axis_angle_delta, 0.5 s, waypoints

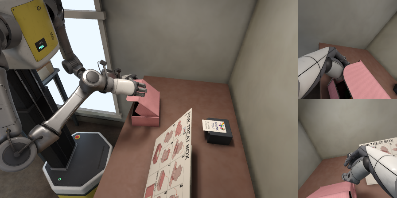R 560 -108 1064, 39 66 -64, 90 -42 11, 24, tips 15 31 134, 25 71 136, 7 71 135, -12 71 132. L 556 125 895, 79 -35 -50, -35 -93 11, 0, tips 17 -41 135, 24 -58 135, 7 -57 136, -11 -51 131. Base. Camera 631 -760 1551, -3 76 -65, 100 3 -1

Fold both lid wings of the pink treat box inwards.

right position: 5.2 6.1 2.6; rotation: -0.51 -0.12 0.85 22.3; gripper: 2.4; thumb: 0.0 -0.1 0.0; index: 0.0 0.0 0.0; ring: 0.0 0.0 0.0
left position: 0.0 0.0 -0.1; rotation: -0.65 0.55 -0.53 0.2; thumb: 0.1 -1.0 -0.3; index: -0.1 0.4 -0.1; middle: -0.1 0.6 -0.3; ring: 0.0 0.0 0.0
base: 0.0 0.0 0.0
